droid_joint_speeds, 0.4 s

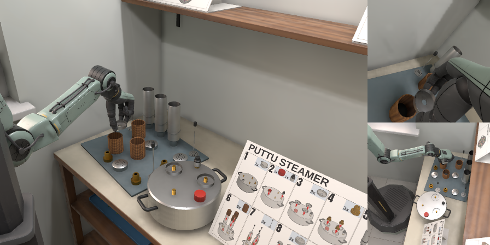R joints 54 7 100 9 -71 -14, 440 -410 141, 1 0 -100, 77 -64 1, 50, tips 19 19 149, 31 89 150, 8 89 150, -13 50 70. Torso joints 827. Base. Camera -640 -213 752, 80 -35 -49, -38 -92 3

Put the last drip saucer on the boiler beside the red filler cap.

[0.64, -0.17, 0.41, 0.36, -0.38, -0.54, 0.69, 0.000, 0.000, 0.000, 0.000, 0.000, 0.000, 0.000, 0.000, 0.000, 0.000, 0.002, -0.003, 0.000, 0.000, 0.000, 0.000]
